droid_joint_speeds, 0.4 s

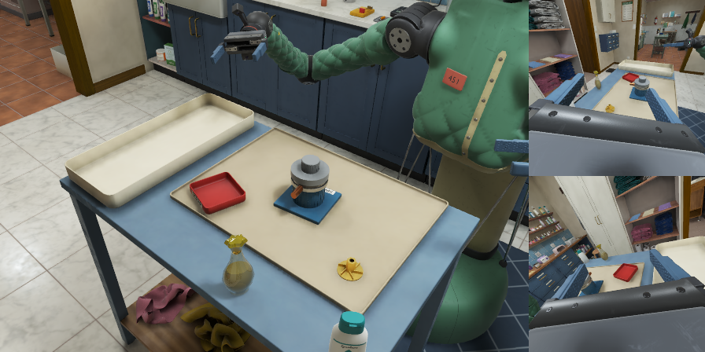R joints -12 55 36 136 -92 42 1, 589 -438 257, 83 56 -7, 54 -82 -17, 110. L joints 23 25 23 143 -94 82 -20, 546 273 299, 59 -81 -7, -79 -55 -26, 110. Torso joints 467. Camera 1229 475 715, -50 -62 -61, -77 63 -1

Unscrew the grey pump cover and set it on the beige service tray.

[0.00, 0.00, 0.00, 0.00, 0.00, 0.00, 0.00, 0.00, 0.03, 0.04, -0.09, 0.00, -0.04, 0.03, 0.03, 0.36, 0.000]
